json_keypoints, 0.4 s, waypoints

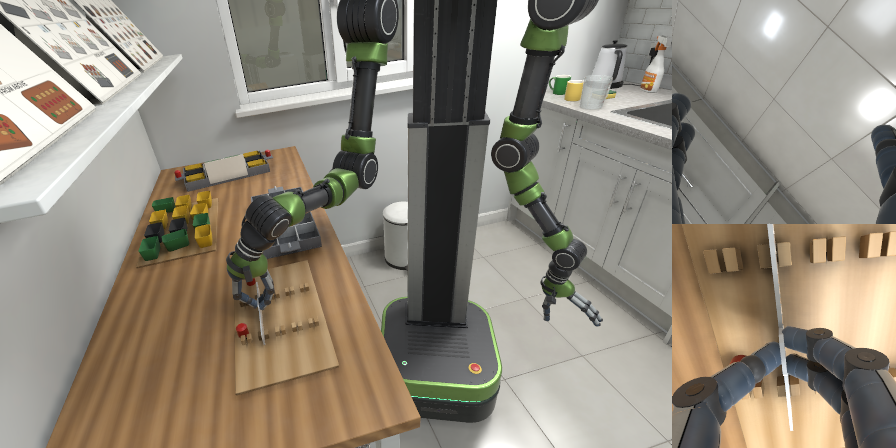R 514 -478 922, 0 0 -100, -40 92 0, 0, tips 0 -8 144, 12 6 146, -12 6 146. L 196 383 596, 29 41 -87, -50 -71 -50, 126, tips 0 75 145, 12 -74 147, -12 -74 147. Base. Camera 1130 -119 1539, -83 -19 -53, -17 98 -10
{"right": {"points": [514.7, -479.0, 1042.0, 518.5, -487.6, 921.9, 510.4, -469.3, 922.0], "thumb": [0.0, -7.9, 144.3], "index": [11.5, 6.0, 146.1], "middle": [-11.5, 6.0, 146.3]}, "left": {"points": [161.4, 333.2, 700.0, 159.4, 330.8, 559.6, 232.0, 434.3, 632.7], "thumb": [0.0, 75.2, 145.4], "index": [11.5, -74.1, 146.5], "middle": [-11.5, -74.1, 146.5]}, "base": [0.0, 0.0, 0.000]}

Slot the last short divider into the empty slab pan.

{"right": {"points": [473.2, -488.6, 1095.4, 477.1, -497.5, 975.4, 471.3, -478.4, 975.5], "thumb": [0.0, 14.1, 131.0], "index": [11.5, -12.9, 136.2], "middle": [-11.5, -14.0, 136.5]}, "left": {"points": [161.5, 333.2, 700.0, 159.4, 330.7, 559.6, 232.1, 434.3, 632.6]}, "base": [0.0, -0.1, 0.000]}
